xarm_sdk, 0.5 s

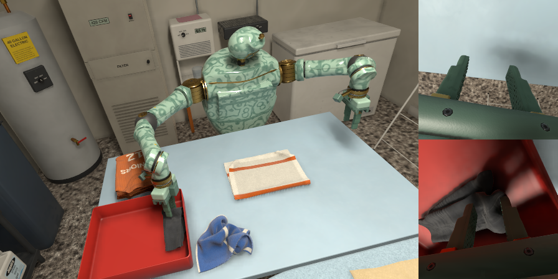R 659 -440 846, 15 0 -99, -90 41 -14, 32. L 539 324 952, 1 1 -100, -99 12 -1, 50. Base. Camera 1290 -337 1584, -80 9 -60, 21 97 -12
right.set_servo_cartesian([658.9, -439.8, 845.5, -172.2, 3.3, -114.0])
right.set_gripper_position(246)
left.set_servo_cartesian([539.3, 323.9, 952.0, -179.6, 0.6, -97.2])
left.set_gripper_position(385)
base.move(0.0, 0.0, 0.0)

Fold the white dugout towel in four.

right.set_servo_cartesian([653.5, -439.2, 902.7, -172.1, 2.1, -107.1])
right.set_gripper_position(270)
left.set_servo_cartesian([539.3, 323.9, 952.1, -179.6, 0.6, -97.2])
base.move(-0.1, -0.2, 0.0)
